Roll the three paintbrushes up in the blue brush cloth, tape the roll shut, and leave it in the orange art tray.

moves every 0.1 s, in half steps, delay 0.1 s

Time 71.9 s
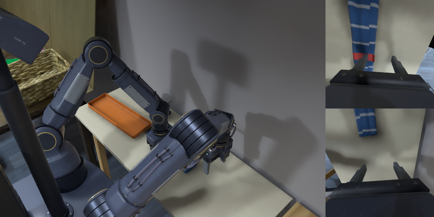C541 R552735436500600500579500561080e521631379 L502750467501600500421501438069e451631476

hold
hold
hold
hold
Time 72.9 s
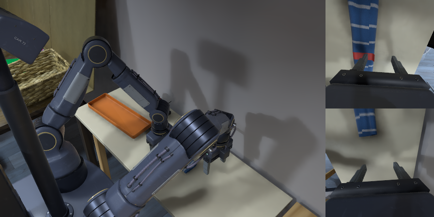C541 R552735436500600500579500561080e521631379 L501748467500600500421501438069e450630476

L481504485
L486508488
L488510492
L486510491
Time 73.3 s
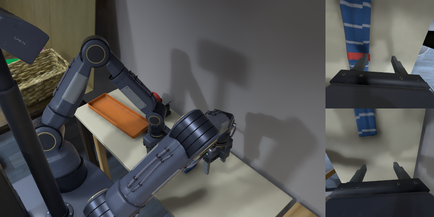C541 R552735436500600500579500561080e521631379 L498750464501600500421501439069e450630474

L489506494
L493500495
L497478497
L500458500500500500510
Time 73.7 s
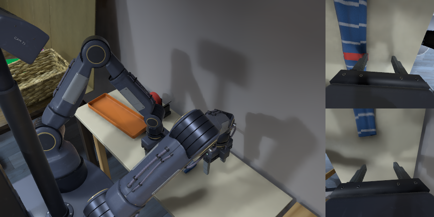C541 R552735436500600500579500561080e521631379 L497749463500600500421500439069e449629474

L514452512
L527458524
L545472537
L557480545
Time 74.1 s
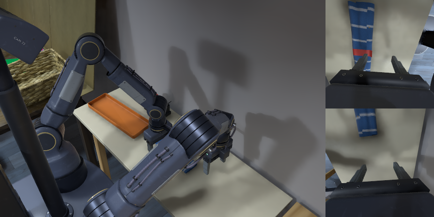C541 R552735436500600500579500561080e521631379 L502741468500600500421501439079e446628476

L553490543
L542492534
L523494519500500500500
hold
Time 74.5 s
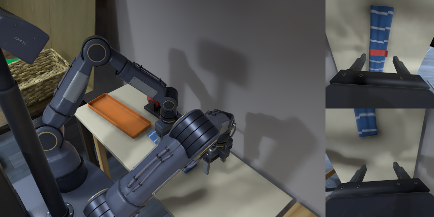C541 R552735436500600500579500561080e521631379 L512739475500600500421500439079e450632479

hold
hold
L501520504500504500497
L505538509500508500500
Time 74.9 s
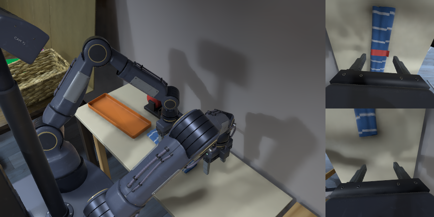C541 R552734436500600500579500561080e521631379 L512740475500600500421500439079e451633479

L502542509
L498530504
L496522498
L497520497
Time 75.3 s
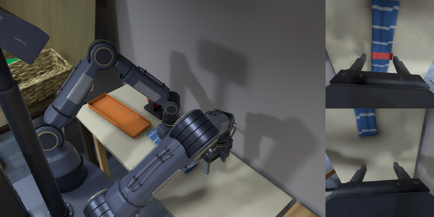C541 R552735436500600500579500561080e521631379 L512748476500600500419500441079e454636480

L497518497
L494520497500500500497
L494520497
L496520498501500499497
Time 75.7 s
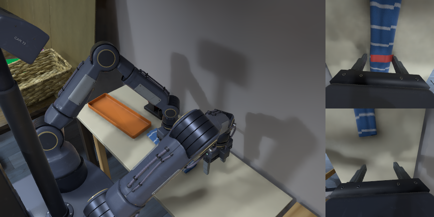C541 R552735436500600500579500561080e521631379 L512752475499600500419499441073e456638480

L499512501
hold
L497504500
hold
